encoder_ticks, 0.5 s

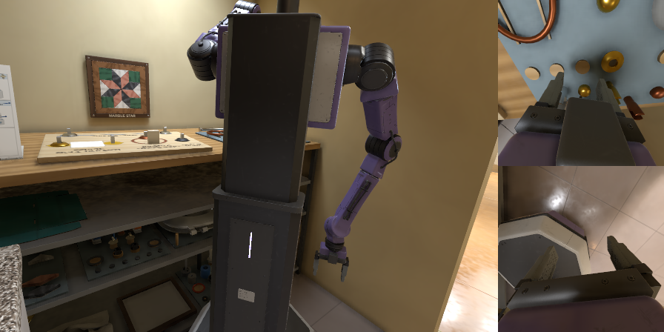R joints 39 23 40 64 -147 -26 118, 200 -241 422, 0 0 -100, 0 -100 0, 94. L joints 136 -12 -6 92 32 -52 42, 546 220 936, 1 0 -100, 60 -80 0, 64. Torso joints 757. Base. Camera -738 -130 1082, 93 24 -27, 27 -96 7
2497,2311,2498,2781,374,1750,3393,94,3597,1912,1980,3097,2410,1452,2522,64,757,0,0,2048

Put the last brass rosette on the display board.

2498,2313,2499,2785,372,1747,3395,94,3475,1908,1990,2849,2405,1306,2866,64,757,0,0,2048
